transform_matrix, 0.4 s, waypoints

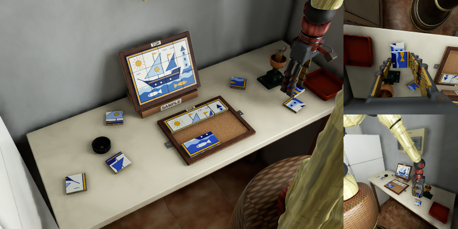R 467 -324 914, 1 -1 -100, -21 98 -1, 56. Camera -139 424 1663, 63 -30 -72, -43 -90 0
matrix: -0.978 -0.210 0.008 0.467 -0.210 0.978 -0.006 -0.324 -0.007 -0.008 -1.000 0.914; gripper: 0.056

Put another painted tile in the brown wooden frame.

matrix: -0.624 -0.782 0.004 0.448 -0.782 0.624 0.003 -0.194 -0.005 -0.001 -1.000 0.900; gripper: 0.050
